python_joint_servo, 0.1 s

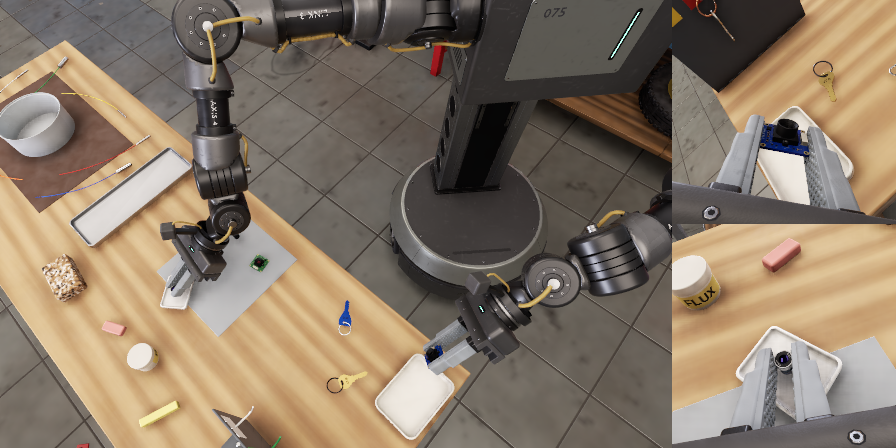R joints -40 109 -13 97 -14 -41 -25, 438 -782 29, 46 -66 -59, -82 -58 0, 13. L joints 74 -14 -77 57 -32 -16 -149, 621 -300 121, 38 -78 -50, -81 -2 -59, 31. Torso joints 574. Camera 759 -419 819, -49 -4 -87, 4 100 -6
right.servo_j([-0.699, 1.900, -0.224, 1.687, -0.250, -0.723, -0.442])
right.gripper.move(0.013)
left.servo_j([1.296, -0.250, -1.347, 0.990, -0.556, -0.281, -2.604])
left.gripper.move(0.031)
torso.move(0.574)

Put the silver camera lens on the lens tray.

right.servo_j([-0.721, 1.891, -0.208, 1.682, -0.237, -0.729, -0.453])
right.gripper.move(0.009)
left.gripper.move(0.021)
